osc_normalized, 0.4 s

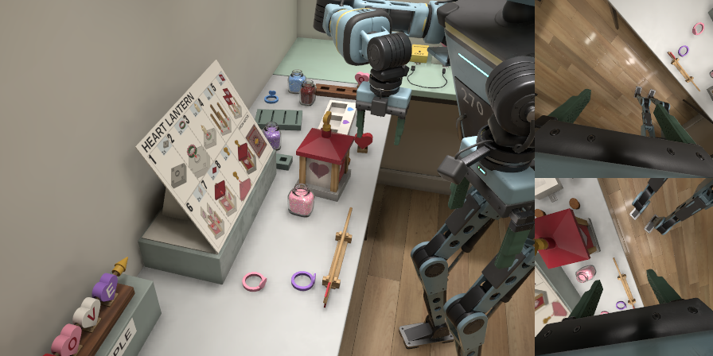R 353 -29 259, -1 -1 -100, -80 60 0, 77. L 418 436 407, 0 0 -100, 0 -100 0, 110. Base. Camera 803 856 889, -16 -77 -61, -97 22 -3

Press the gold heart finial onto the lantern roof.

done
